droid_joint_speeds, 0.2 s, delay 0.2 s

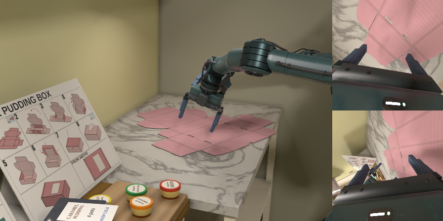R joints 69 47 -68 86 94 -46 63, 616 -156 143, 48 63 -61, -34 -51 -79, 110. L joints 99 6 -112 69 90 -65 -25, 587 5 87, 30 0 -95, -95 0 -30, 110. Torso joints 367. Base. Camera 189 1359 549, 34 -90 -29, -93 -36 1

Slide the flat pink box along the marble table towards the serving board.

[0.07, -0.08, -0.08, -0.20, 0.27, -0.61, 0.21, 0.00, 0.00, 0.00, 0.00, 0.00, 0.00, 0.00, 0.00, 0.00, 0.000, 0.000, 0.000, 0.00]
